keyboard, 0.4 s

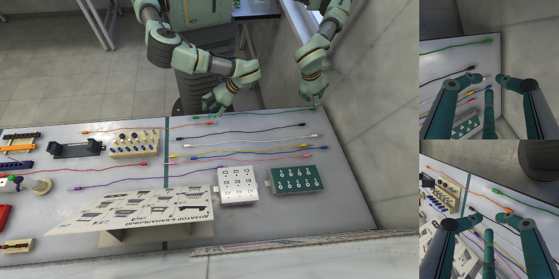R -5 658 478, -56 83 -6, 83 55 -13, 28, tips 0 -22 147, 19 11 147, -19 11 147. L 432 618 499, 49 87 -3, 77 -42 49, 28, tips 0 22 146, 19 -11 147, -19 -11 147. Base. Camera 777, 0 89 45, 100 0 0

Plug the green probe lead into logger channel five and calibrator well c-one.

R> a19 f47 w28 i5 q6 j8 L> d20 f36 w28 i15 e16 l12
